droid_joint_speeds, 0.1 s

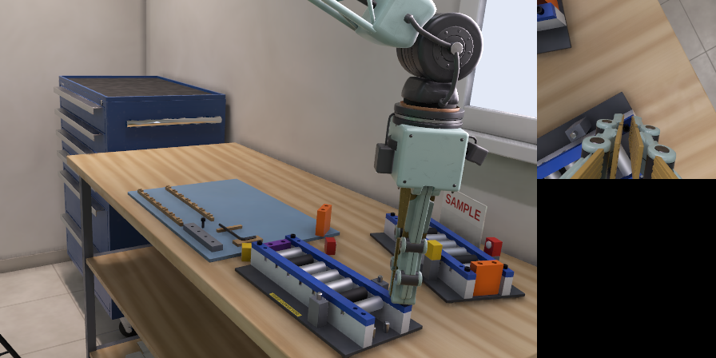R joints 27 77 41 0 63 -169, 994 -487 79, 0 0 -100, -61 -79 0, 9. Torso joints 264. Base. Camera 421 -951 429, 55 79 -27, 83 -56 6

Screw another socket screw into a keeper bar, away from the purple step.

[0.00, 0.00, 0.00, 0.00, 0.00, 0.18, 1.00, 0.000, 0.000, 0.000, 0.00]
